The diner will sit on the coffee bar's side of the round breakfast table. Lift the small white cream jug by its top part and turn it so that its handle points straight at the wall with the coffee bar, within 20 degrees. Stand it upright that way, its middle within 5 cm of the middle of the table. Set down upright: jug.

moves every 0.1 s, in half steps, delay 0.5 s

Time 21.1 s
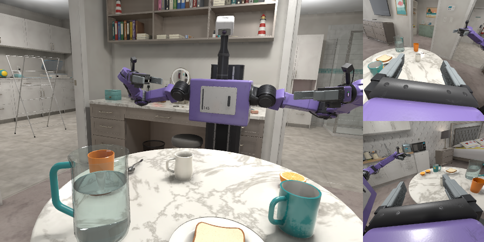C511 R468508508571507430430496429094e436541622 L603514437401507490491509599094e681535520

hold
R502502494502504500500
R506504484508510500500
R514508466514518500500
R522512446522528500500
R532518426526536500500
R540524410528540502500
R548528400528542502500
R554530394528540502500
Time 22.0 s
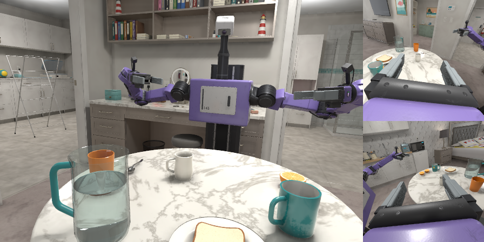C511 R469509506567510427427498432094e436539622 L603514437401507490491509599094e681535520

R559534392528540500500
R561536392528540500500
R559540392526542500500
R558540394526542502500
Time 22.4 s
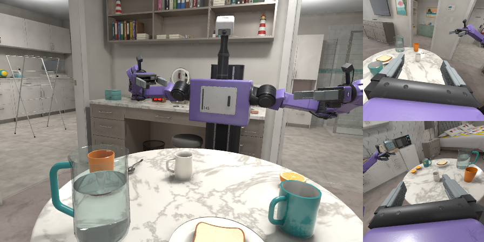C511 R475513492551523417414507449094e432527616 L603514437401507490491509599094e681535520

R556544396526542502500
R556546396528542500500
R554548398528542500500
R554550398528542500500
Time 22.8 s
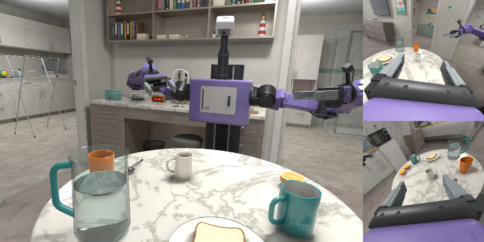C511 R484519475532537413405513471094e430507597 L603514437401507490491509599094e681535520

R552554400528542502500
R552558400528542502500
R550560404528542502500
R546562408528542502500
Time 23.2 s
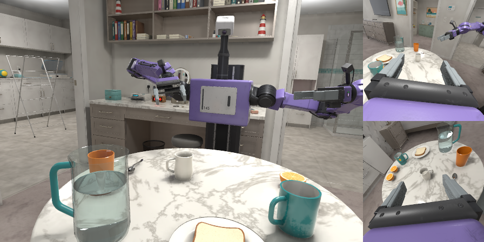C511 R493526458512551415401516495094e439489573 L603514437401507490491509599094e681535520

R538564416530542502500
R530564424530540502500
R518562436528540500500
R508556450526538500500
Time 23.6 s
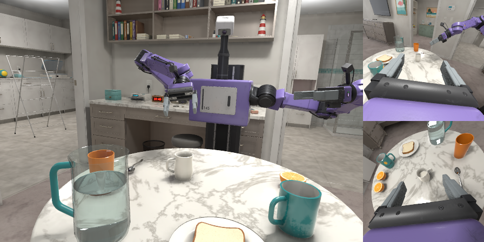C511 R501536441493565424403513521094e457483549 L603514437401507490491509599094e681535520

R500546466524534500500
R496534480518526500500
R496522490512518500500
hold
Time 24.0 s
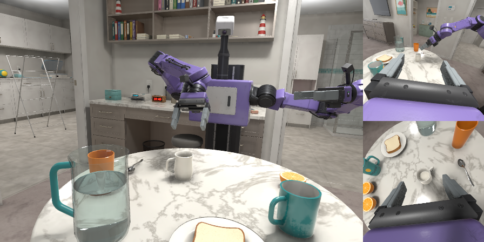C511 R507546428476576440411507544094e477489532 L603514437401507490491509599094e681535520

hold
hold
hold
R500518494500502502500
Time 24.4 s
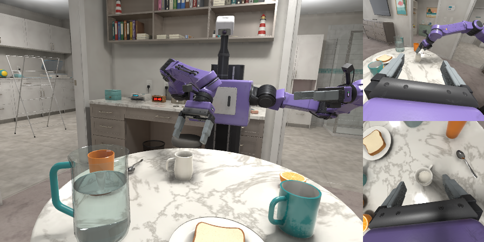C511 R507553423468583454419501559094e490497524 L603514437401507490491509599094e681535520

R496538486498504502500
R490560474498506502500
R480568466
R476568466498502502500
R476562470
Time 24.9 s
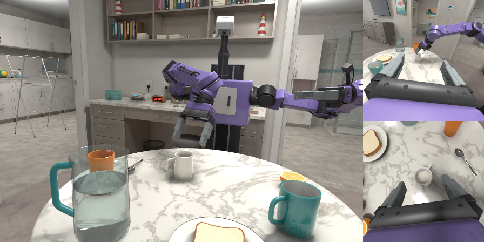C511 R506553423467583455420500560094e491498524 L603514437401507490491509599094e681535520

R480546476
R486532482
R490518490
R496508496
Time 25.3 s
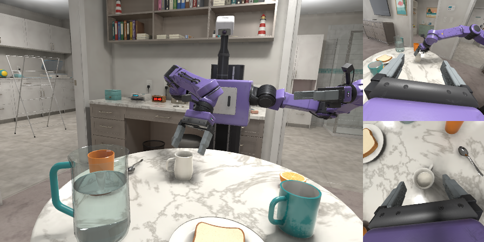C511 R505562419465582456422500562094e495507521 L603514437401507490491509599094e681535520

hold
hold
R500498500500500500460
R500498500500500500460
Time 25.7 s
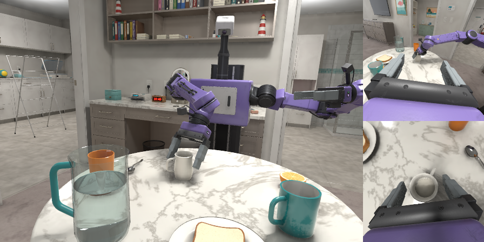C511 R501570415464582455422500562094e497514519 L603514437401507490491509599094e681535520

R500500500500500500460
R500500500500500500460
R500498500500500500490
R500490500500500500490
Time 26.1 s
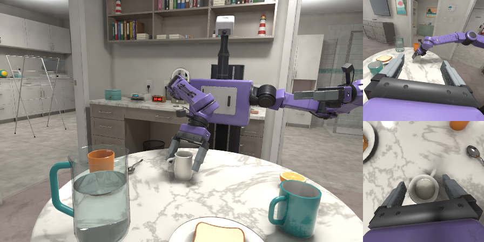C511 R501571415464582455422500562092e497514519 L603514437401507490491509599094e681535520

R500480500500500500490
R500462500
R500448500
R500444500
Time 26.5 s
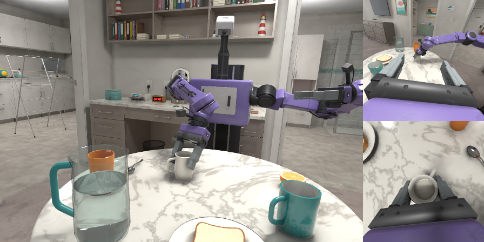C511 R501571415464582455422500562060e497514519 L603514437401507490491509599094e681535520

R500448500
R500466502
hold
hold
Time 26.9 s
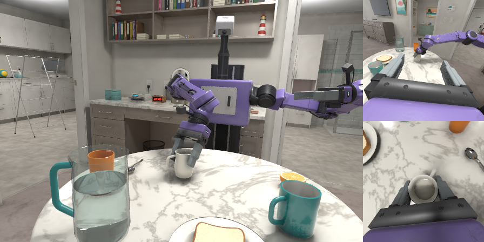C511 R501566415464582455422500562060e497512519 L603514437401507490491509599094e681535520

hold
hold
R500498500500494500500
R502498500500486500500
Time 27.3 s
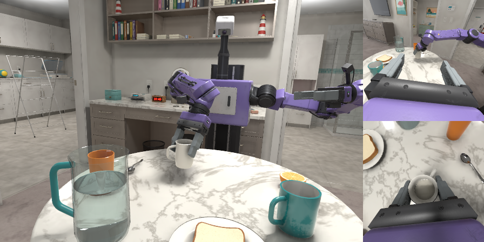C511 R501560415464582455422500562060e498510520 L603514437401507490491509599094e681535520

R506498502500472500500
R510498504500462500500
R512498506500454500500
R514498508500450498500
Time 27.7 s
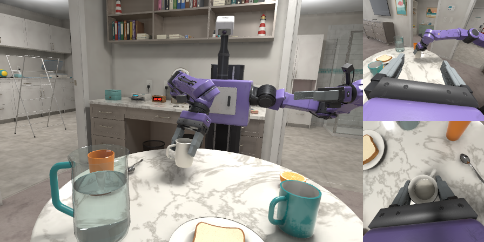C511 R501559415464582455421500562060e498510520 L603514437401507490491509599094e681535520

R514498510500448498500
R514496510500448498500
R516496510500448500500
R516498510500448500500
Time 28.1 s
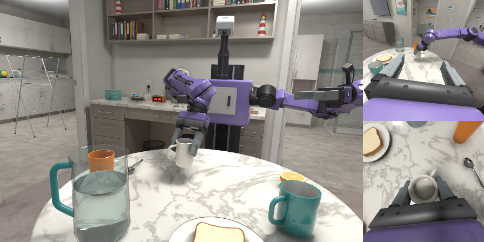C511 R502560415473582449412499547060e490506522 L603514437401507490491509599094e681535520

R516500512500448500500
R514498512500448498500
R514498514500448498500
R514498514500448500500
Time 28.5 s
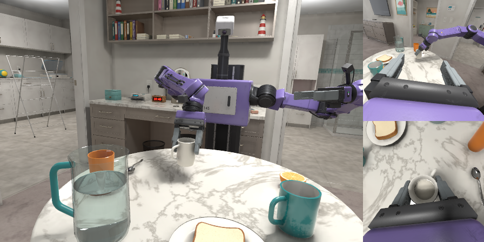C511 R505559416489582444402500519060e480504524 L603514437401507490491509599094e681535520

R514498514498448500500
R516498514498448500500
R516500514500448500500
R514500516500450500500
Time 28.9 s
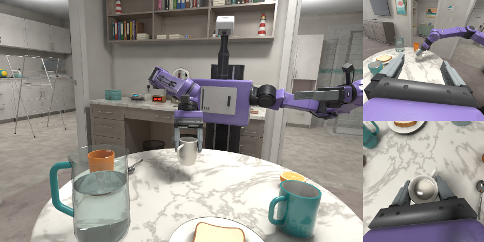C511 R507559418506582443401500489060e472506527 L603514437401507490491509599094e681535520

R514500516500450500500
R514498516500448500500
R514502516500448498500
R512510516500448498500
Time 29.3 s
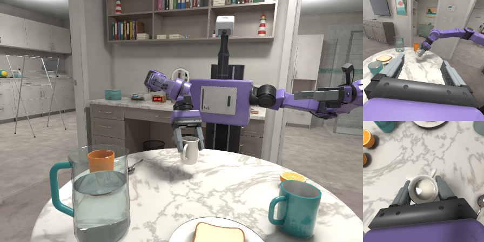C511 R510559420522582447408500461060e468509528 L603514437401507490491509599094e681535520

R512520514500450500500
R510528514500454500500
R508534510500462500500
R504538508500472500500
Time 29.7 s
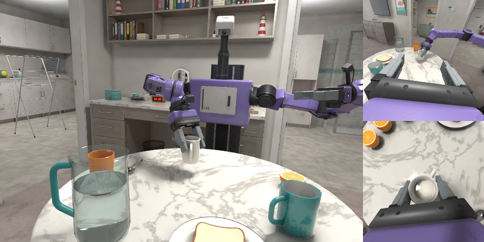C511 R512559423537582456423500436060e467513527 L603514437401507490491509599094e681535520

R502534504
R500532504
R500524502
R500518502
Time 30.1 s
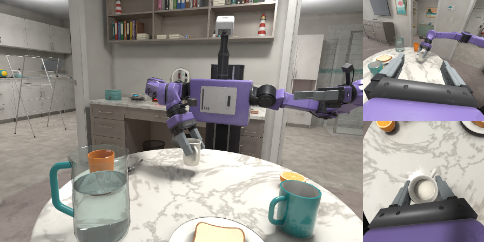C511 R514564425547582468443500418060e470518525 L603514437401507490491509599094e681535520

R500510500
R500504500
hold
hold
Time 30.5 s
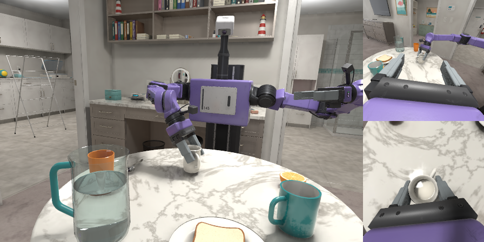C511 R514569426549582471449500414060e472521524 L603514437401507490491509599094e681535520

R500502500500500500533 L490502500500502496500
L476506498500504490500
L452510494498508484500
L430516490498512478500
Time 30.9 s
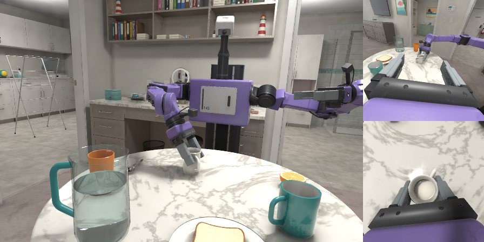C511 R514571426549582471449500414060e472522524 L603514437401507490491509599094e681535520

L410522486498514474500
R498498502 L394528484498514472500
R492490504 L386532479498514472500
R486476508 L382536479498514472500
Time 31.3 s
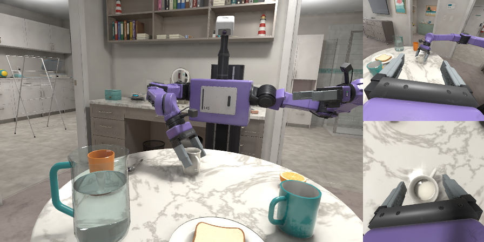C511 R514571426549582471449500414093e472522524 L600515437401511492493510599094e681532518

R472454518 L380538477498514472500
R462436528 L380542477498514472500
R450420540 L380544477498514474500
R448412554 L382546477498514474500
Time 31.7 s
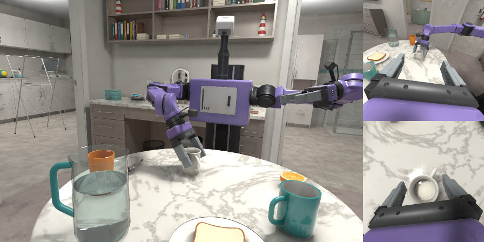C511 R514571426549582471448500414093e471522524 L584519434403526500503511599094e676518508

R448414568 L384548479498512474500
R454422584 L384550479496512472500
R460434598 L384552479496512472500e376480443
R466446606 L386556481496514472500
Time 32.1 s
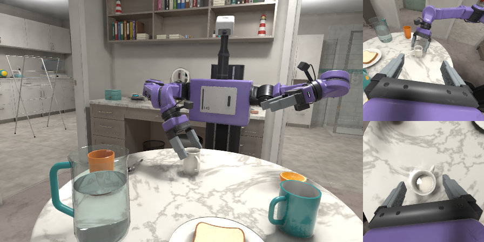C511 R509562429549582470448500414093e465517528 L565526431409541508514511598094e663503495

R473458608 L390560483498514472500
R480470602 L394562486498514474500
R488480584 L402562490498514474500
R492488562 L412562494496514474500
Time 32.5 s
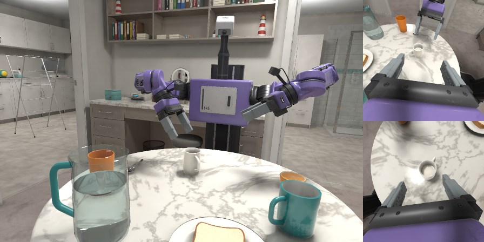C511 R501548442549582470448499415093e451510539 L546534427417554515523509597094e643496485

R498494536 L426558500496512474500
L442554502496512474500
R500498506 L462542504498510478500
L476530506498508484500
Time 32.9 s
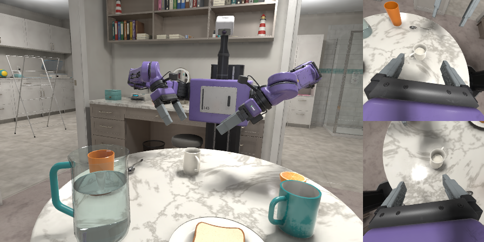C511 R497543458549582470448499415093e441507553 L529544425428567521533505594094e621498478

L488516504
hold
hold
hold
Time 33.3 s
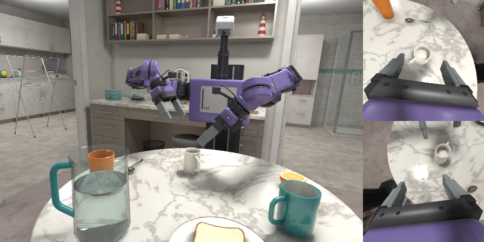C511 R496542463549582470448500414093e439507556 L518553425441576525540501591094e602503477

L486512504
L474526508
L462544514
L456556518
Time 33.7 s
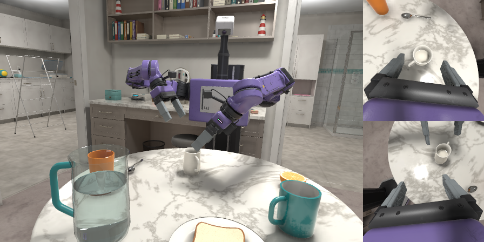C511 R496542463549582471449500414093e439507556 L517555425444579526542500591094e599504477

L458558518
L462554518
L472540514
L478528510
L488516506
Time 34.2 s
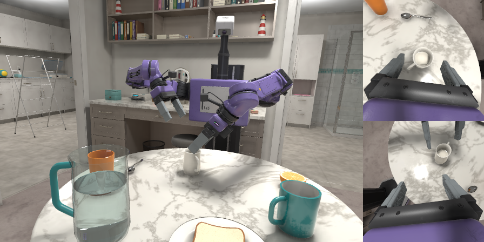C511 R496542463549582471448500414093e439507556 L513560427444579526542500591094e595507477

hold
hold
hold
hold
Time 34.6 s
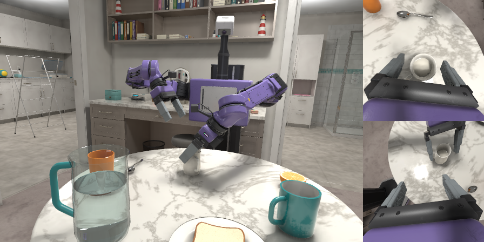C511 R496542463549582471449500414093e439507556 L507568430444579526542500591094e592510477

L500498500500500500460
L500498500500500500460
L500498500500500500460
L500500500500500500490
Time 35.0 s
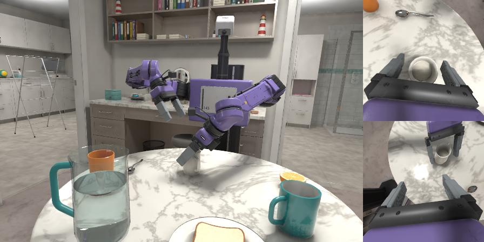C511 R496542463549582471449500414093e439507556 L505570430444579526542500591094e591511478

L500500500500500500490
L500500500500500500490
L500494500
L500486500
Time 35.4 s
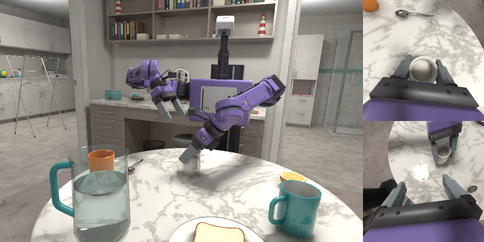C511 R496542463549582471449500414093e439507556 L505569430444579526542500591059e591511478

L500470500
L500454500
L502444500
L502444500
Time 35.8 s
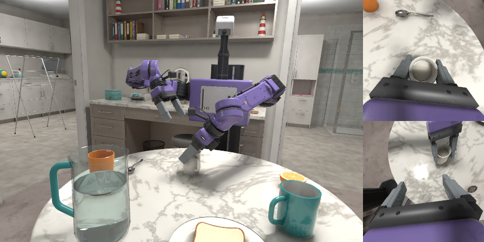C511 R496542463549582471449500414093e439507556 L505569430444579526542500591058e591511478

L502458500
L500474500
hold
hold
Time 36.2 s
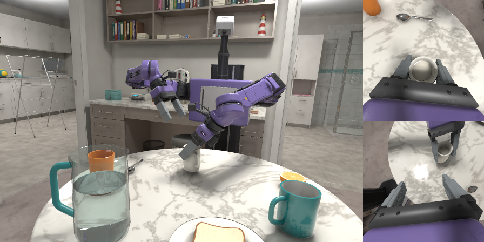C511 R496542463549582471449500414093e439507556 L505564430444579526542500591058e591508478

hold
L502498494500494500500
L502498484500486500500
L504498468500476500500
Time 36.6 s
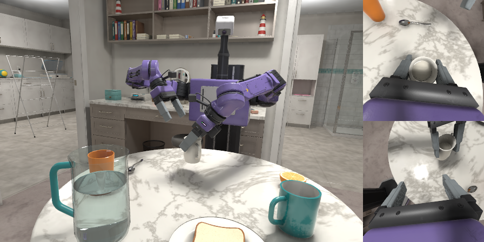C511 R496542463549582471449500414093e439507556 L505558430444579526542500591058e591506479

L504498456500466500500
L504498446500460500500
L504496440500456500500
L506498438500456500500
